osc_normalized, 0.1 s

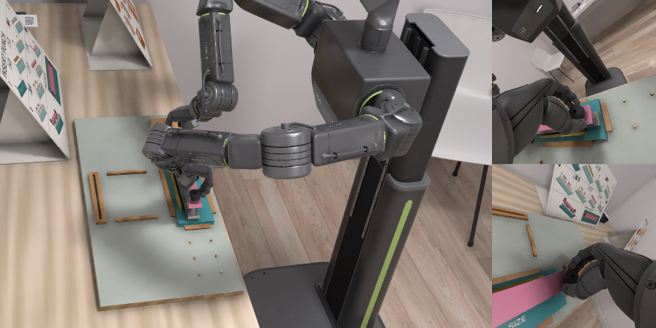R 463 -105 101, 0 0 -100, 61 -80 0, 26, tips 11 19 104, 20 57 105, 6 58 105, -8 36 47, -18 35 43. L 464 103 101, 0 0 -100, 92 40 0, 26, tips 13 -20 105, 20 -58 105, 5 -58 105, -8 -36 47, -18 -35 43. Base. Camera 827 1305 1208, -29 -73 -62, -96 26 14

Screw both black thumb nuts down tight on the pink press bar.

[0.007, -0.001, -0.001, 0.000, 0.001, 0.279, 0.18, 0.000, 0.000, 0.000, 0.000, 0.000, 0.000, 0.000, 0.000, 0.000, 0.000, 0.000, 0.006, 0.006, -0.006, 0.025, 0.004, -0.001, 0.001, 0.000, 0.000, 0.282, 0.15, 0.000, 0.000, 0.000, 0.000, 0.000, 0.000, 0.000, 0.000, 0.000, 0.000, 0.013, 0.025, 0.000, 0.000, 0.013, 0.000, 0.000, 0.000]
